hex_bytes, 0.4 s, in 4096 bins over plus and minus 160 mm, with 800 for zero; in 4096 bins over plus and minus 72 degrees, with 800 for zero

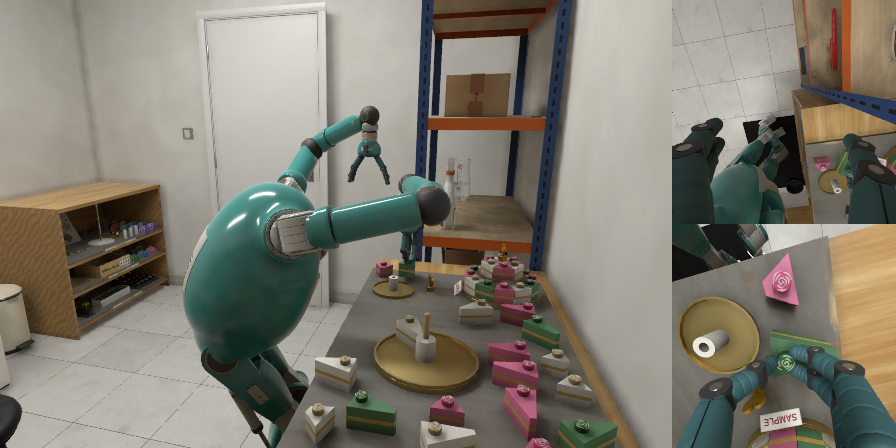R 228 452 1318, 1 100 0, 44 0 90, 11, tips 0 -15 145, 12 14 146, -12 13 146. L 123 247 1639, 0 100 1, 89 0 -45, 126, tips 0 75 145, 12 -74 147, -12 -74 147. Base. Camera 541, 0 25 97, 100 1 0

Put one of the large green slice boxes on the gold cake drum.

5B945357A8017FDA49FFF80080D7FB8007F0802800800800800800800800800800000800800800800800800800800800800800800
